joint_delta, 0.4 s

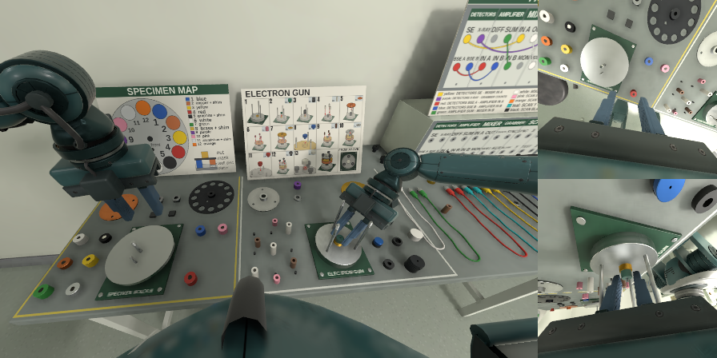R joints 99 66 -119 111 130 -65 87, 339 -202 54, -32 57 -76, -87 -50 -1, 22. L joints 116 56 -100 127 -71 91 -102, 345 202 191, 0 0 -100, 15 -99 0, 40. Torso joints 381. Base. Camera 112 -7 464, 73 -6 -68, -9 -100 0

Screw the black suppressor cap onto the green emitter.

R525514515514507472522500
